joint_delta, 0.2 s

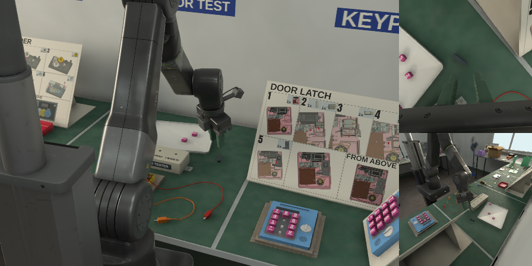R joints 0 39 95 -6 27 46, 595 -76 877, 32 -5 -95, -63 -76 -17, 28. Torso joints 425. Base. Camera -589 -344 1562, 85 23 -48, 27 -96 1

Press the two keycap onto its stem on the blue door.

R453536439503517441500
